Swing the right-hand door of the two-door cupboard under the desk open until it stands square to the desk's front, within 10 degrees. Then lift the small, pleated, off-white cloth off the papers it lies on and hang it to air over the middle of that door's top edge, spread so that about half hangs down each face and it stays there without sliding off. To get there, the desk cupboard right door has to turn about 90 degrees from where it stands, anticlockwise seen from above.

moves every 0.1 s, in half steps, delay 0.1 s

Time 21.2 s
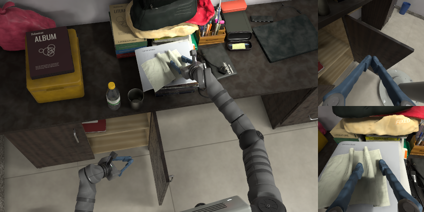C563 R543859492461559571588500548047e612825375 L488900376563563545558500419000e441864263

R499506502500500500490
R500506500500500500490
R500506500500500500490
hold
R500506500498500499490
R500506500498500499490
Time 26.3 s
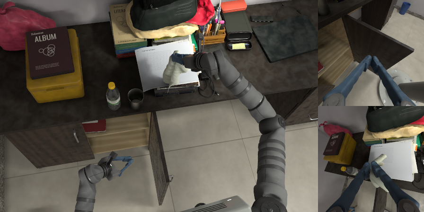C563 R533809464449568553584527547002e626800381 L487900376563563545558500419000e441864263

hold
hold
hold
hold
hold
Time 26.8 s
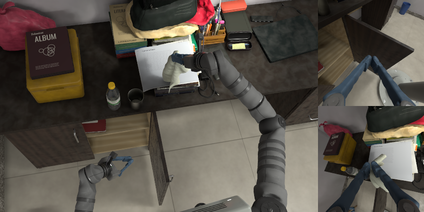C563 R533809464449568553584527547002e626800381 L487900376563563545558500419000e441864263

R492506484494500505500
R484514465488498509500
R472524435478498516500
R462534412470496520500
R454540393463496525500
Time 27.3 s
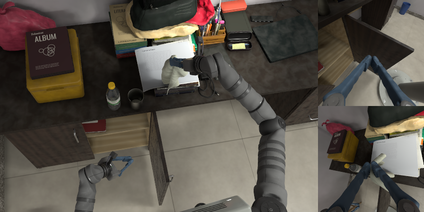C563 R531811457445569547582535545002e626801381 L487900376563563545558500419000e441864263

R448546384459494527500
R445552379458494528500
R442558376459494527500
R440564378460494525500
R441570381462494523500e488590463
